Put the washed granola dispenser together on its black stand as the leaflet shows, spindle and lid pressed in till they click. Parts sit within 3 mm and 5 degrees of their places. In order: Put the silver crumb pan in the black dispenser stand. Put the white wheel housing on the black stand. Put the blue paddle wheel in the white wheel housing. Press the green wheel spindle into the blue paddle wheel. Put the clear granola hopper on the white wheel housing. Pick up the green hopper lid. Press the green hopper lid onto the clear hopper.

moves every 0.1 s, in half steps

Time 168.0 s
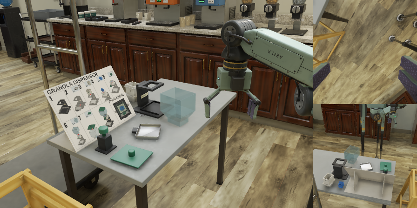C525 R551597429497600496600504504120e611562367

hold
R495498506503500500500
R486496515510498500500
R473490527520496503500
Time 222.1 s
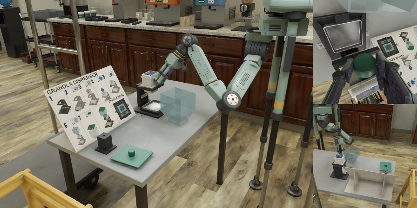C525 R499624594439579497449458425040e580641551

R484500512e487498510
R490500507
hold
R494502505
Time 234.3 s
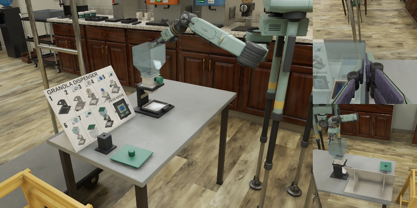C525 R492584617431557544554502584003e595577529

hold
hold
R503500500
R503500500500500500514
hold
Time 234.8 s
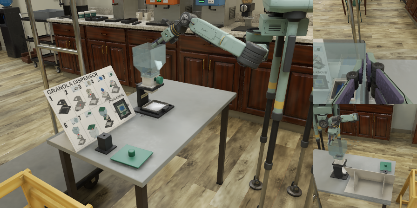C525 R492584617431557544554501584005e595578529

hold
hold
hold
hold
R506486495
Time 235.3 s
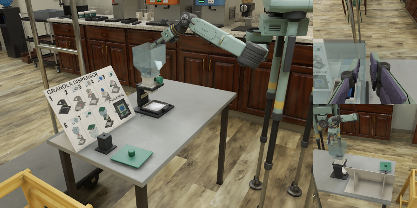C525 R492584617431557544554502584020e595577529

R514470492
R522450486
R526442481500500500530
R526444471500494500500
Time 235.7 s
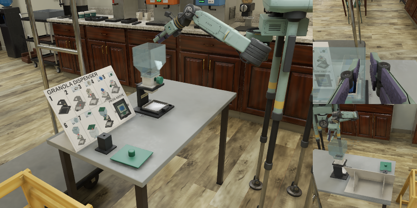C525 R497573614430557543554502584021e598574528

R524456458499486498500
R518474440499478498500e551470492
R511490420500468497500
R506502404500462497500
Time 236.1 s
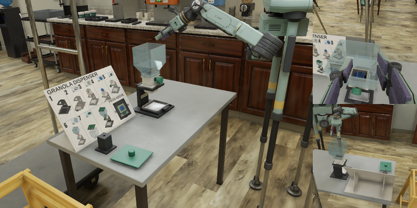C525 R500569602425558532541501591047e608569526

R504514398499462498500
R499528394499462498500
R493538396499462498500
R485550399500462497500
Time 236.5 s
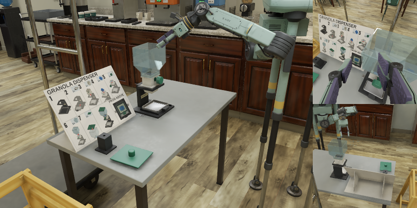C525 R500575578420559508511501599050e620568525

R481556404500462497500
R476562411500464497500
R475566412499464498500
R474570417499464498500
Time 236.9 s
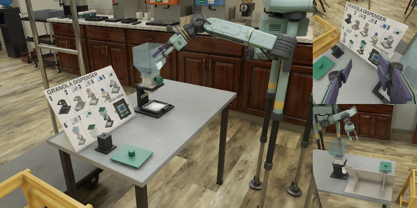C525 R496586561421560490488500599050e622569524

R471572417499464498500
R468572419502464499500
R469572421502466499500
R469572421500466497500
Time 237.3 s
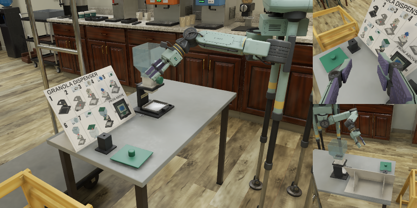C525 R490601544426561471464500593050e617573524

R469572421499466498500
R467572422500466500500
R467574422502466499500
R467572422502466499500e447528509
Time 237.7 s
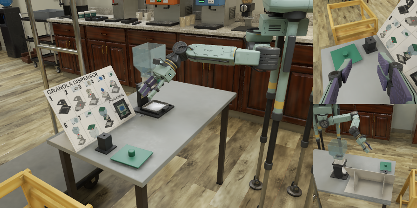C525 R483618525438562453440500580050e608580524

R467572422502466499500
R469570424499466498500
R469574424500466497500
R466576423502466499500
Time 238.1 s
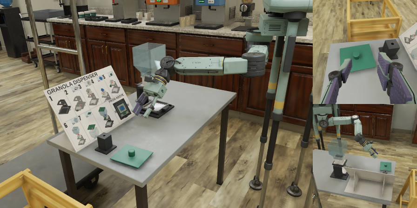C525 R477633508452564440422500563050e597587527

R467574422502468499500
R469570428500474500500
R472564436500482500500
R477550452500490500500
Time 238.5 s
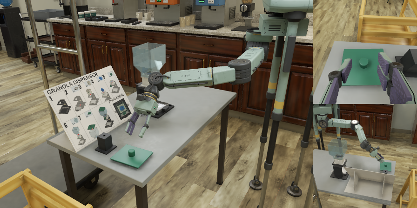C525 R471647493463564433412500548050e585596532

R483532467
R491516484
hold
hold
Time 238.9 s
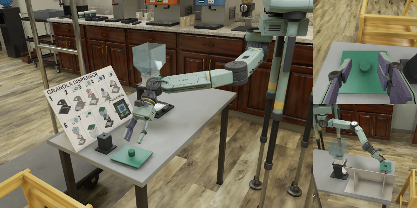C525 R469650490463564433412500548050e582599534

hold
R498512497
R496526491
R492540486
R490544483498500501500
